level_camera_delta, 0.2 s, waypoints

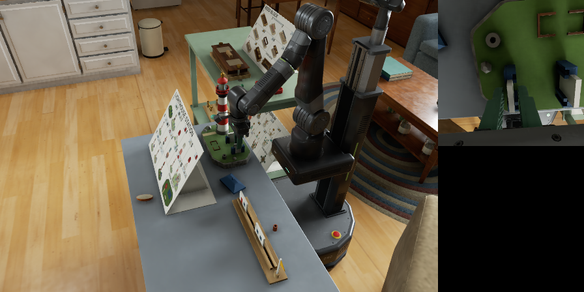R 73 922 1135, 0 100 0, -31 0 95, 18. Base. Camera 1739, 0 63 77, 100 1 0

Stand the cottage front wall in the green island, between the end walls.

R500485499500494499500 B500500500
